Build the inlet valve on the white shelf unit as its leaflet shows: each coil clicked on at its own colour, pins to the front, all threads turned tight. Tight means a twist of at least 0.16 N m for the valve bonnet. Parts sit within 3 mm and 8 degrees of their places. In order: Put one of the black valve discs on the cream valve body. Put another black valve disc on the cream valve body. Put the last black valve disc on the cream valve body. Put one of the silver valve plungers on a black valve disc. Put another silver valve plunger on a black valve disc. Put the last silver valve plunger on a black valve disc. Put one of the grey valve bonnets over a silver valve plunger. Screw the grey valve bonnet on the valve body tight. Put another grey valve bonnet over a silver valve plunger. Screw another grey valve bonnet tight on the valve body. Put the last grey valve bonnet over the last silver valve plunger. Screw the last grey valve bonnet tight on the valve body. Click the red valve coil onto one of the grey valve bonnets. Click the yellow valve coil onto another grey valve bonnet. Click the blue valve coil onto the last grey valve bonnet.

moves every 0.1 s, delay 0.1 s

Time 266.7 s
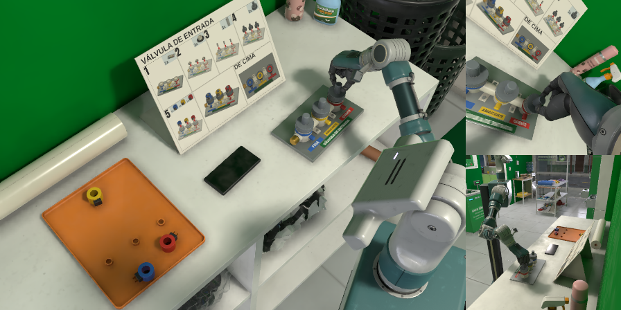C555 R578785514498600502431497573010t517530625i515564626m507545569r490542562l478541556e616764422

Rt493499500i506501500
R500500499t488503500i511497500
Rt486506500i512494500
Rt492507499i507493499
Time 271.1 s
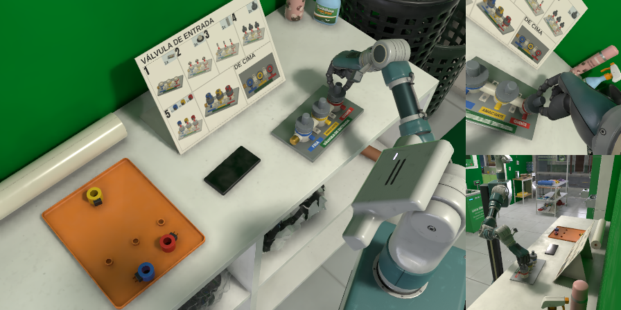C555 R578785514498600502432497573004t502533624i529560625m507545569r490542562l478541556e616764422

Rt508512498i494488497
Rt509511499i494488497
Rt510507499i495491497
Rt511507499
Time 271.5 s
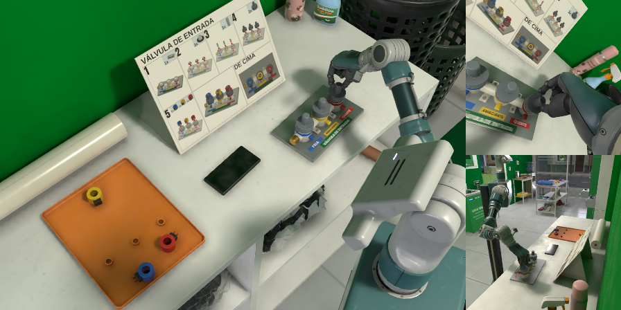C555 R578785514498600502431497573000t505537624i525557626m507545569r490542562l478541556e616764422

Rt511507498i496491496
Rt511509497i495490496
Rt511510497
R500500498t511511496i495489495
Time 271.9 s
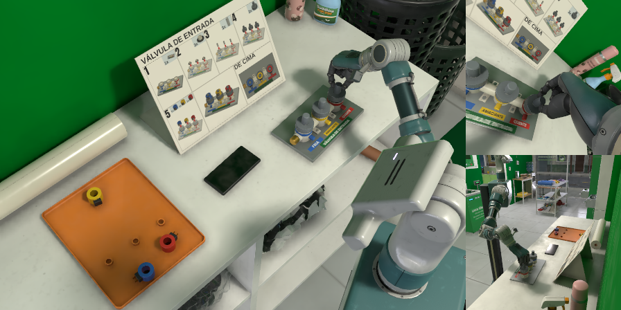C555 R578785515498600502431497573003t509534625i521560626m507545569r490542562l478541556e616764423

Rt511512496
Ri498488496
hold
Rt504498500i499502500
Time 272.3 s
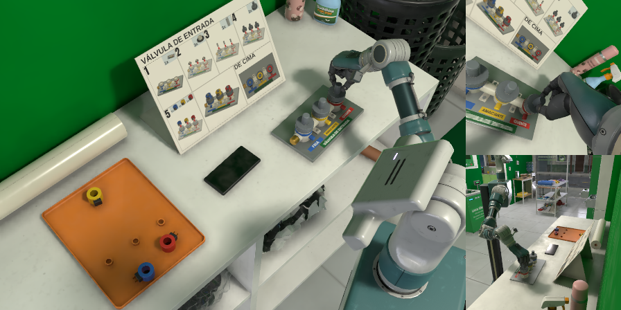C555 R578785514498600502431497573005t515533625i516561626m507545569r490542562l478541556e616764422

Rt503495500i499504500
Rt501495500
Rt494497500i505502500
Rt488502500i510498500
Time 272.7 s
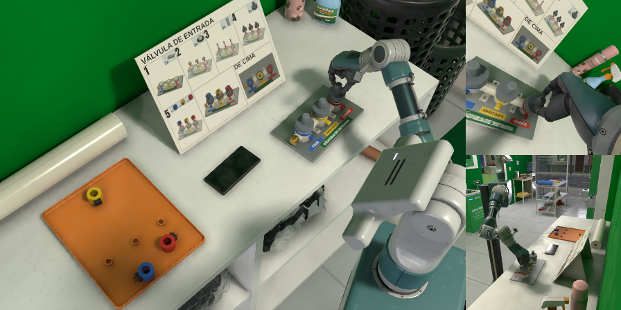C555 R578785514498600502432497573012t515528625i516565626m507545569r490542562l478541556e616764422

Rt486506500i513495500
Rt491507499i509493499
Rt499509499i502492499
Rt507511498i496489497
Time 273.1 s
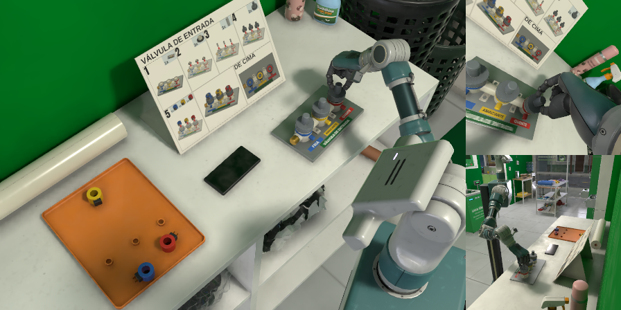C555 R578785514498600502432497573001t502535624i529558625m507545569r490542562l478541556e616764422

Rt510512498i494488496
Rt510507499i494491497
Rt510507499
Rt511507499
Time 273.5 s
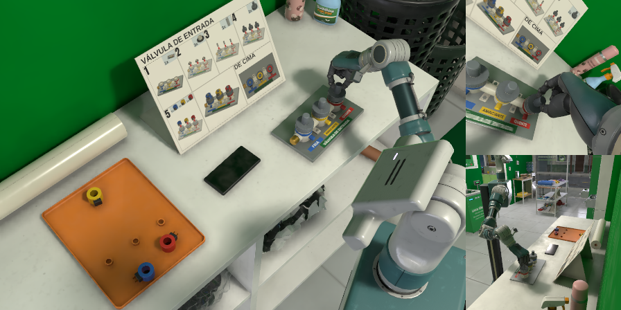C555 R578785514498600502431497573000t505536624i525558626m507545569r490542562l478541556e616764422

Rt511508498i495490496
Rt511509497
Rt511510496i495489495
Rt511512496i496489496
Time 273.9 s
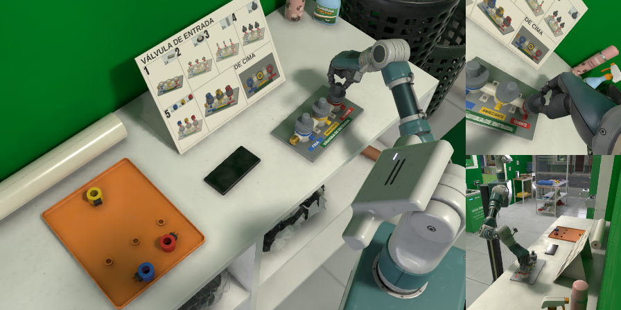C555 R578785514498600502431497573004t510534624i521560626m507545569r490542562l478541556e616764422

hold
hold
Rt504499500i498501500
Rt503496499i498504499
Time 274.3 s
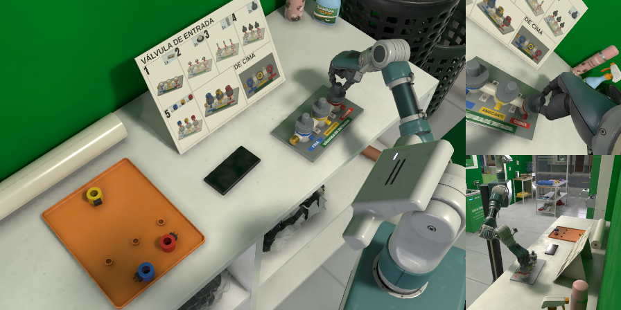C555 R578785514498600502431497573006t515532625i517562626m507545569r490542562l478541556e616764422

Rt502495499i498504499
Rt497497500i502503500
R500500499t490500500i508500500
Rt487504500i512496500
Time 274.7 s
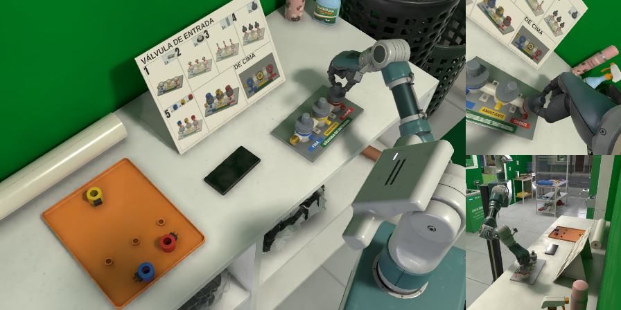C555 R578785514498600502432497573012t512528624i519565626m507545569r490542562l478541556e616764422

Rt488506500i511494500
Rt496508500i505493499
Rt504511499i498490498
Rt509513498i494487496
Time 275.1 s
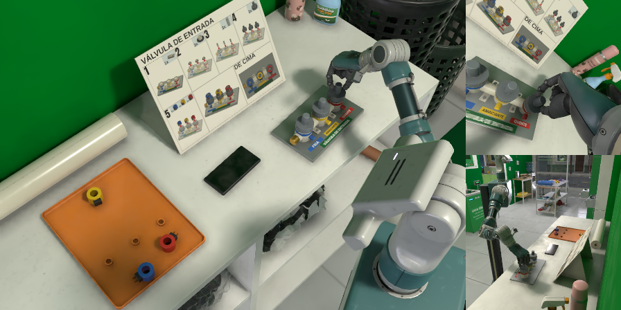C555 R578785514498600502432497573000t504537624i528557625m507545569r490542562l478541556e616764422

Rt511508499i494490497
hold
Ri495491497
Rt511508498i495491496
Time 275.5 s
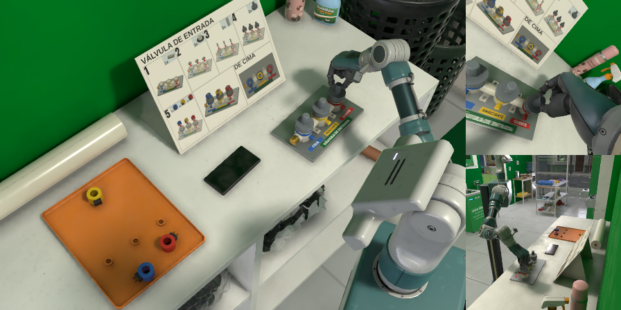C555 R578785515498600502431497573000t505537624i525558626m507545569r490542562l478541556e616764422

Rt512508497i495490496
Rt512509496i495489495
Ri496489496
Rt511512496i497488496
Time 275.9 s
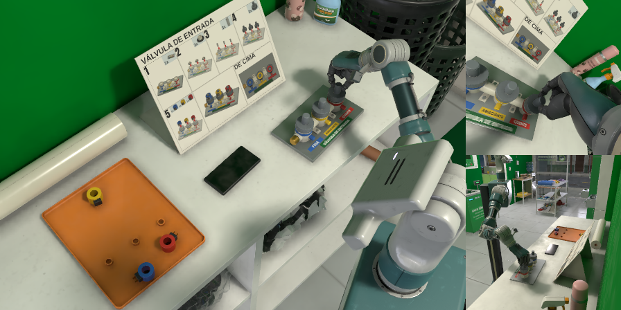C555 R578785515498600502431497573004t510533624i519560626m507545569r490542562l478541556e616764422

hold
Rt505500500i498500500
Rt503497500i498503500
Rt503495500i499504500
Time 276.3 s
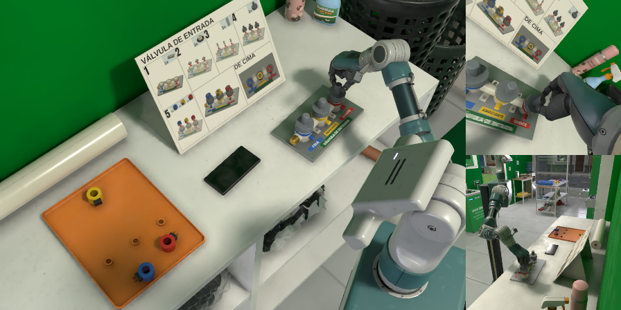C555 R578785514498600502431497573008t515531624i515563626m507545569r490542562l478541556e616764422

Rt500497499i501503499
Rt493499500i506501500
Rt487503500i511498500
Rt487506500i512494500
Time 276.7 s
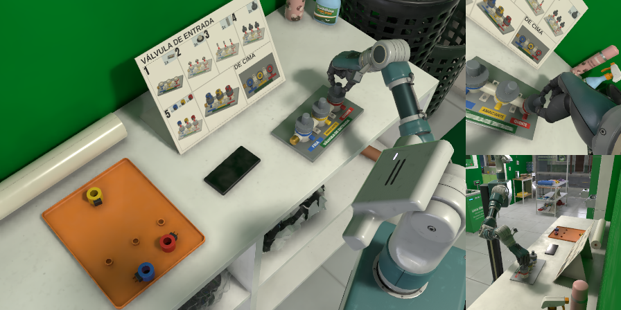C555 R578785514498600502432497573011t510529624i522565626m507545569r490542562l478541556e616764422

Rt492507500i507493499
Rt501509499i500491498
Rt508511499i495489497
Rt510512498i494488496
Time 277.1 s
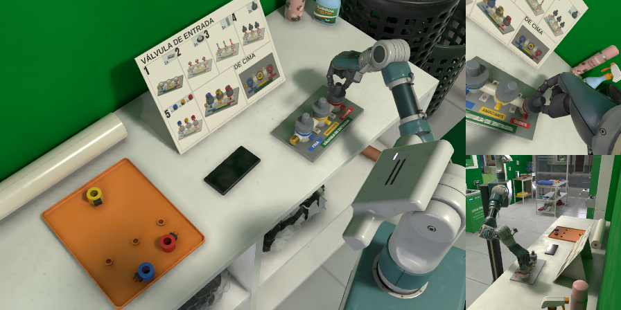C555 R578785514498600502432497573000t504537624i527557625m507545569r490542562l478541556e616764422

Rt510507499i495491497
Rt510507499
Rt510508498i495491497
Rt511509497i495490496
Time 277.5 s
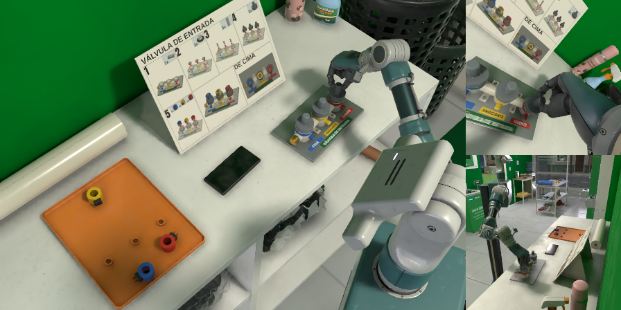C555 R578785514498600502431497573001t506536624i525558626m507545569r490542562l478541556e616764422

Rt512509497i495490496
Rt512510496i496489495
Rt511512496i496488495
Rt510513496i497488496
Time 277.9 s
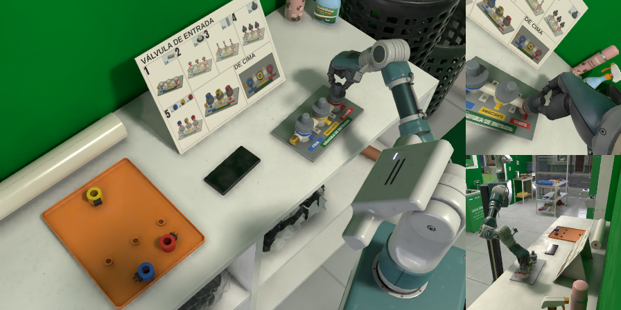C555 R578785515498600502431497573005t511533624i518561626m507545569r490542562l478541556e616764422

hold
Rt504498500i499502500
Rt504495500i500504500
Rt502495500
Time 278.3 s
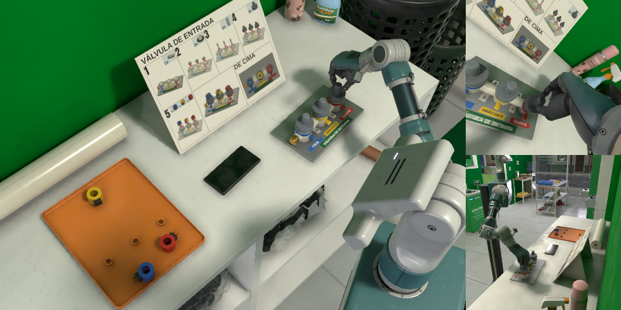C555 R578785515498600502431497573009t516530624i515563626m507545569r490542562l478541556e616764422

Rt497497500i504502500
Rt489501500i509499500
Rt486505500i512496500
Rt489507500i509494500
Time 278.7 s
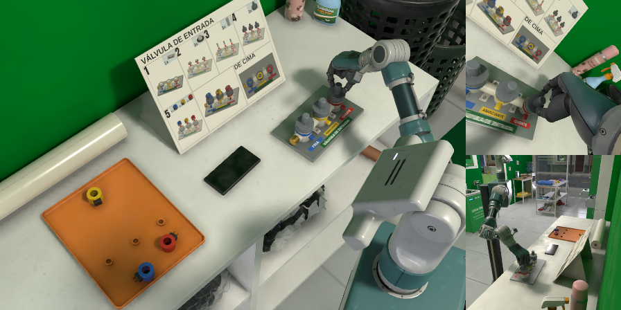C555 R578785514498600502432497573010t507529625i524563626m507545569r490542562l478541556e616764422

Rt497509499i503492499
Rt506511499i497489498
Rt510512498i494487496
Rt511507499i495491497
